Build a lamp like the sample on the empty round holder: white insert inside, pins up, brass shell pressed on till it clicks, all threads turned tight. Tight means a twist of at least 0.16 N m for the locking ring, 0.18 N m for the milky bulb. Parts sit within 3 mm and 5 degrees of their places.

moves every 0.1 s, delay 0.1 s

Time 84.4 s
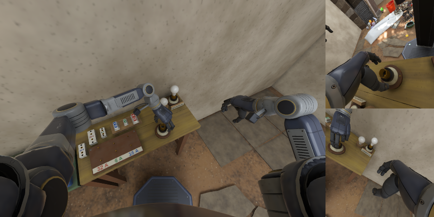C556 R577624322500600500458500591050t515514624i524579625m506579626r490540566l479539560e609605232 L500661329500600500417500556074t516498624i523409626m506409625r490460564l478461559e421594302 E500555

L500490505500482500500r500499501
L499492509500482500500
L499494511500482500500e492498497
L500495512500482499500e493497498
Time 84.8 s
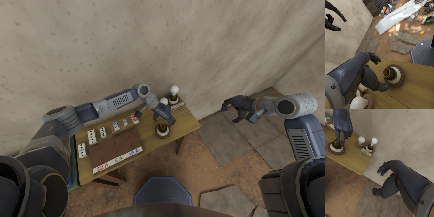C556 R577624322500600500459500591050t515514624i524579625m506579626r490540566l479539560e609605233 L501656332499600500405499530074t516498624i523409626m506409625r490460566l478461559e415595299 E500555

L500495512500482499500
L500494512500482500500
L499494512501482500500
L500495512501482500500
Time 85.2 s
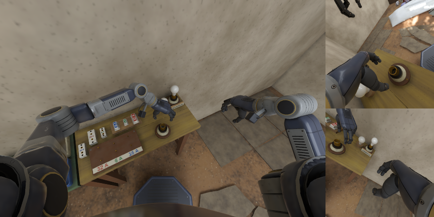C556 R577624322500600500459500591050t515514624i524579625m506579626r490540566l479539560e609605233 L501654338500600499400500503074t516498624i523409626m506409625r490460566l478461559e413593298 E500555

L500495512500482500500
L500494511500482500500e497494502
L500495512501481500500e498493503
L500495512501481500500
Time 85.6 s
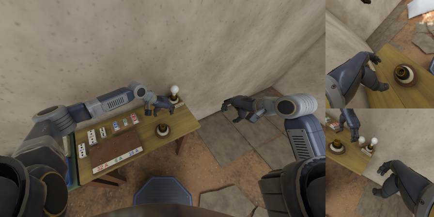C556 R577624322500600500459500591050t515514624i524579625m506579626r490540566l479539560e609605233 L501652344500600500403500475074t516498624i523409626m506409625r490460566l478461559e411592298 E500555

L500495512500482500500
L500494512500482500500
L500494512500482500500
L500495511500482500500
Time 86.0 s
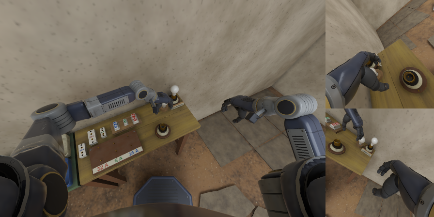C556 R577624322501600500459500591050t515514624i524579625m506579626r490540566l479539560e609605232 L501650350500600500414500449074t516498624i523409626m506409625r490460566l478461559e411590299 E500555

L500495511501481500500
L500494512501481500500e508500505
L500495512500482500500e509499506
L500495512500482500500
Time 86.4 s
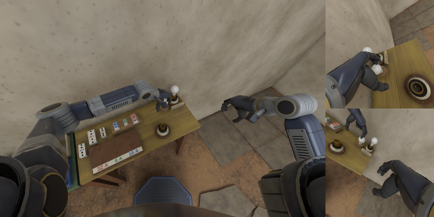C556 R577624322500600500459500591050t515514624i524579625m506579626r490540566l479539560e609605233 L502648355500600500432500427074t516498624i523409626m506409625r490460566l478461559e414591300 E500555

L500494512500482500500
L500494512501482500500
L500495512501481500500
L500495512500481500500
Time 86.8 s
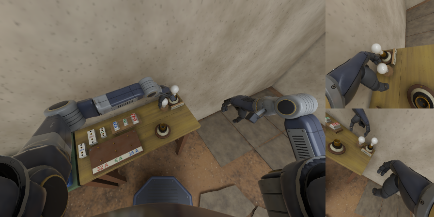C556 R577624322500600500459500591050t515514624i524579625m506579626r490540566l479539560e609605233 L502645361500600500455500411074t516498624i523409626m506409625r490460566l478461559e419592302 E500555

L500494512500482500500e516496508
L499494512501482500500e516494509
L500495511501482500500
L500495511500482500500
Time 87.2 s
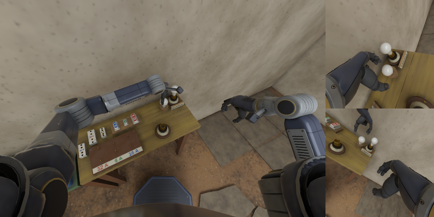C556 R577624322501600500458500591050t515514624i524579625m506579626r490540566l479539560e609605232 L502643367500600500482500402074t516498624i523409626m506409625r490460566l478461559e426591305 E500555

L500495512500482500500
L500500510500485500500
L499506508500488500500
L499514504500492500500
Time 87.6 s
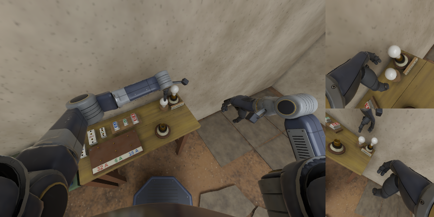C556 R577624322500600500459500591050t515514624i524579625m506579626r490540566l479539560e609605232 L503642372500600500506500400074t516498624i523409626m506409625r490460566l478461559e435590308 E500555

L499520501
L498514500501499501500
L499504499
hold
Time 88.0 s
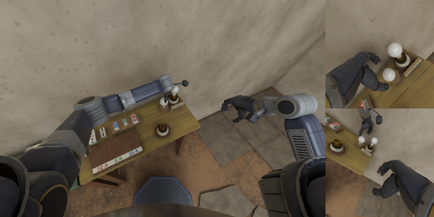C556 R577624322500600500459500591050t515514624i524579625m506579626r490540566l479539560e609605232 L502649374499600500516500401074t516498624i523409626m506408625r490460566l478461559e438592307 E500555

hold
L499504499e500499500
L499508499e501500500
L499506499
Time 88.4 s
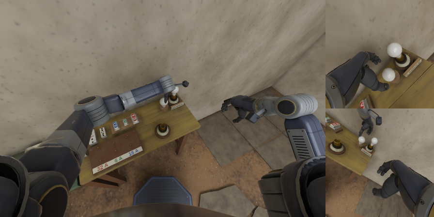C556 R577624322500600500459500591050t515514624i524579625m506579626r490540566l479539560e609605232 L502650374499600500516500401074t516498624i523409626m506408625r490460566l478461559e438592308 E500555

hold
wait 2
Ri499502500m500500499
Rt500494501i498509502m499490495
Rt500485501i495518501m498474480
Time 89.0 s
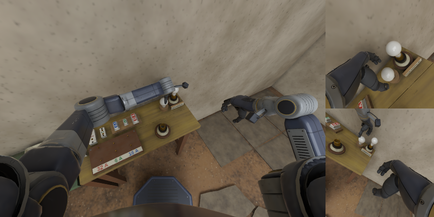C556 R577623322500600500459500591050t515514624i524579625m506579625r490540566l479539560e609605232 L502652374499600500516500401074t516498624i523409626m506408625r490460566l478461559e439592307 E500555

Rt500478499i494522498m499468462
Rt501480498i494517497m501477458
Rm501491471
Ri498503499m501499489
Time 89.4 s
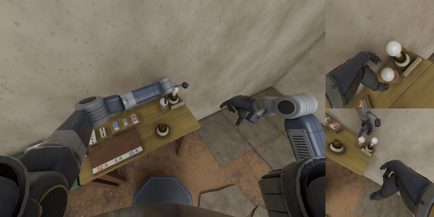C556 R577623322500600500459500591066t515493624i518603625m505545588r490540566l479539560e609605232 L502652374499600500516500401074t516498624i523409626m506408625r490460566l478461559e439592307 E500555

Rm500500496
hold
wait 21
L498503499
L498508499
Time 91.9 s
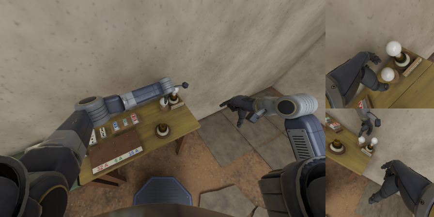C556 R577623322500600500459500591072t516488623i516605624m506544575r490540566l479539560e609605232 L502652374499600500516500401074t516498624i523409626m506408625r490460566l478461559e439592307 E500555

L498514499
L499518499
L499520499
L499519499
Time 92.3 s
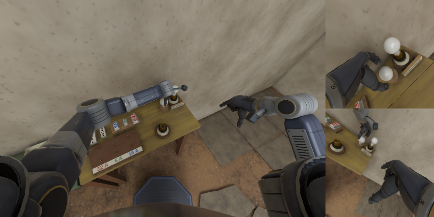C556 R577623322500600500459500591072t516488623i516605624m506544575r490540566l479539560e609605232 L502658374499600500516500401074t516498624i523409626m506408625r490460566l478461559e440595306 E500555

L499514499
L499508499
L499503499
hold
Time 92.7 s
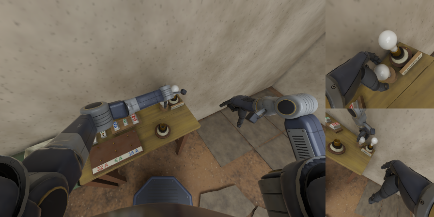C556 R577623322500600500459500591072t516488623i516605624m506544575r490540566l479539560e609605232 L502664374499600500516500401074t516498624i523409626m506408625r490460566l478461559e441597305 E500555

hold
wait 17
Rt499509502i499490502 Lt499495500i500503500m500504500
Rt499517502i499482502 Li500504500m500505500
Rt500515501 Lt500495500i500504500m500505500
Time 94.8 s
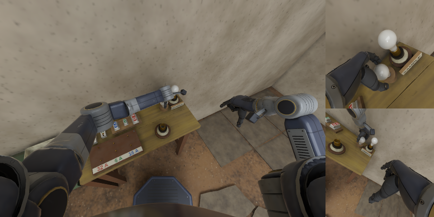C556 R577623322500600500459500591064t515492624i515600625m506544575r490540566l479539560e609605232 L502664374499600500516500401070t515496624i523411626m506410625r490460566l478461559e441597305 E500555

Rt500510500i500489500 Lt500495500i500504500m500505500
Rt500509499i500490499 Li500504500m500505500
R498500499t500511500i500491500 Lt500496500i500504500m500505500
R494502501499500502500t500505500i500497500m500500499r500500499l500500499 Lt500496500i500504500m500505500
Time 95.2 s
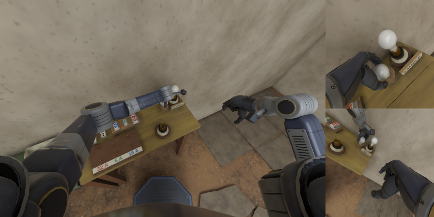C556 R577624322500600500459500591040t515508624i515582625m506544575r490540566l479539560e609605232 L502664374499600500516500401059t515490624i523416626m506417625r490460566l478461559e441597305 E500555

R488505502498501505500i500498500r499500500l500499500 Lt500496500i500504500m500505500
R479511505496502509500t500502500 Lt500496500i501505500m500505500
R472515507495502513500i500495500 Lt500496500i501505500m500505500
R468517508494502515500t500502500i500499500 Lt500501500i500505500m500500499
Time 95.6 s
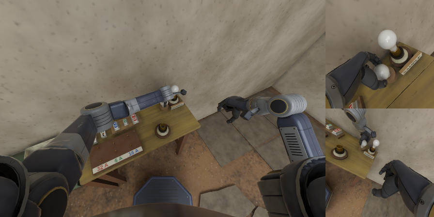C556 R570627324490599495460500592033t515513625i515579625m506544574r490540566l478539560e607607235 L502664374499600500516500401051t515487624i524421626m506422626r490460566l478461559e441597305 E500555

R467519508493502515500t500502500i500497500r501500500l501500500e488512512 Lt500499500i500501500m500501500
R466520508493502515500t500501500i500501500e487512510 Lt500494499i499501499m500503499r500500499
R466519508494503516500e484514509 Lt501488499i499503499m500505499r500500497l501499498
R466519508495503516500 L499496499t501487499i499505500m500506499l501499497
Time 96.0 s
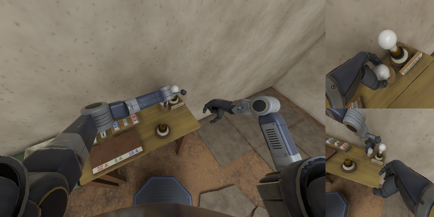C556 R555636328466593486463501593030t515515625i515577625m506544574r490540566l479539560e602613240 L502665374499600500516500401050t515487624i524422625m506423625r490460565l478461559e442597305 E500555

R467519508495503516500 L499490499i500505500r500500497
R467520508494502516500 L499481499i500507500m500507499r500500497l501500498e496492505
R466520508494502516500 L499473499500499499500t500489499i500507499l500500498e495488507
R466520507495503516500 L499466498500497499500r500500497l500500498
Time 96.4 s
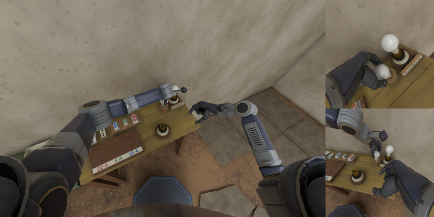C556 R539644332444580479466501594031t515515625i515578625m506544574r491540566l479539560e593620243 L502659374499600500516500401048t515486624i524423626m506423625r490460562l479460556e440596306 E500556

R467520506495503516500 L499461495500495500500
R471519505495503516500 L498465484499494500500t500488498i499505499r500500497l500499498
R476518502495503516500 L498474473500494500500
R480517499496503516500 L498485462500494500500e492502498
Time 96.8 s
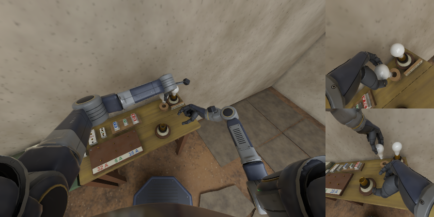C556 R525653335425562476470501595031t515515625i515578625m506544574r491540566l479539560e584625245 L502644370500600500524500403048t515486624i524423625m506423625r491460559l479460553e438591308 E500555

R484515496496503516500 L498494452499493501500r499499498l500499498e492506495
R486514495496503515500 L497499448499493501500e494511493
R488514495496502514500 L497500448500493500500e496514491
R490511496497501510500 L498500449500493500500r500498499e499514491
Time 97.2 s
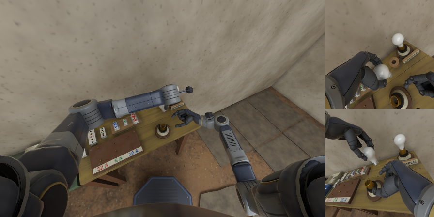C556 R518659334412540476474500597031t515515625i515578625m506544574r491540566l479539560e576628245 L501641349500600501534501406048t515486624i524423625m506423625r490459556l478459551e434594306 E500555

R494506498498501506500 L498501452499493500500e503513492
R497502499499501503500 L498506463499494501500
L499509475499495501500
L500510486499496500500
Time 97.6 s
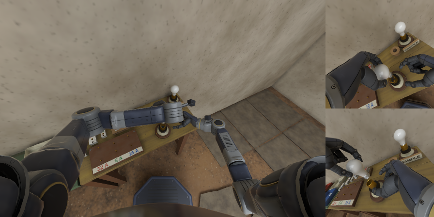C556 R515661334408531476475500597031t515515625i515578625m506544574r491540566l479539560e573629246 L500642332500600501543501410048t515486624i524423625m506423625r490457556l478458551e434600302 E500555

L500508494500497500500
L499504499
L499501500
L500500499
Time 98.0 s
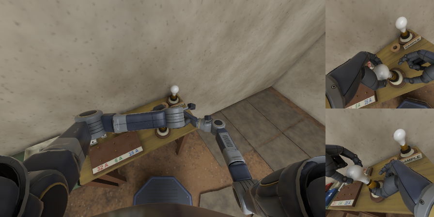C556 R515661334408532476475500597031t515515625i515578625m506544574r491540566l479539560e573629246 L500645330500600500546501411048t515486624i524423625m506423625r490457556l478458551e435603300 E500555

R500500498
R499500498
R495501497
R490502496
R484504495
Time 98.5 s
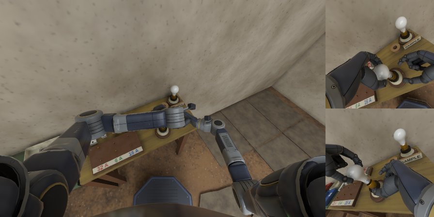C556 R515662333408532476475500597031t515515625i515578625m506544574r491540566l479539560e572629245 L500645330500600500546500411048t515486624i524423625m506423625r490457556l478458551e435603300 E500555

R480505494
R480505494
R483505494
R486504495
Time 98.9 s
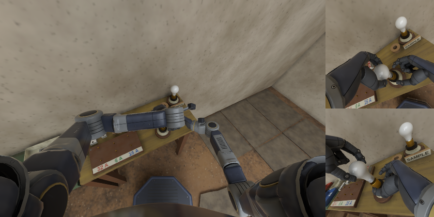C556 R507664332408532476475500597031t515515625i515578625m506544574r491540566l479539560e569630244 L500645330500600500546500411048t515486624i524423625m506423625r490457556l478458551e435603300 E500555

R490503496e501500501
R493502497e502499501
R496501498
hold
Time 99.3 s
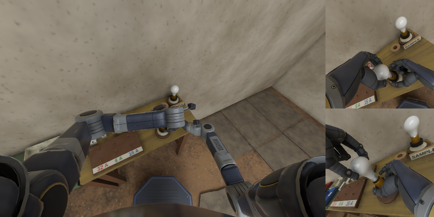C556 R502666330408532476475500597031t515515625i515578625m506544574r491540566l479539560e568631243 L500645330500600500546500411048t515486624i524423625m506423625r490457556l478458551e435603300 E500556

R499499499
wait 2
Rt500504500i500496500
Rt500505500i500495500
Rt500505500i500495500
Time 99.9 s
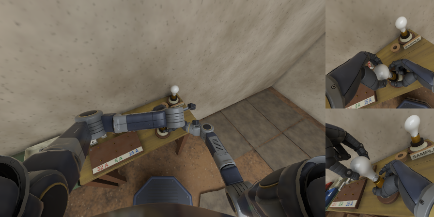C556 R502666330408532476475500597028t515517625i515576625m506544574r491540566l479539560e567631243 L500645330500600500546500411048t515486624i524423625m506423625r490457556l478458551e435603300 E500555

Rt500505500i500495500m500500501
Rt500504500i500495500
Rt500505500i500495500
Rt500505500i500495500
